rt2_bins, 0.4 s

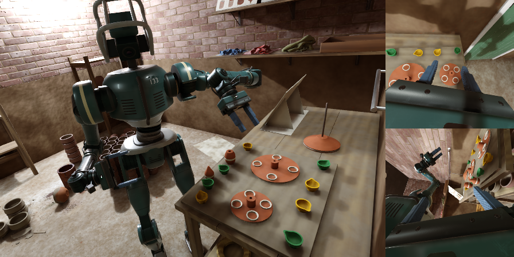R 234 -128 184, 19 98 11, 35 4 -93, 110. L 444 297 326, 69 16 -70, 23 -97 0, 56. Base. Camera 1008 -94 655, -86 28 -43, 37 92 -13

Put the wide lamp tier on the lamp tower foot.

0 128 128 128 128 128 128 0 109 179 69 127 125 215 125 128 128 128
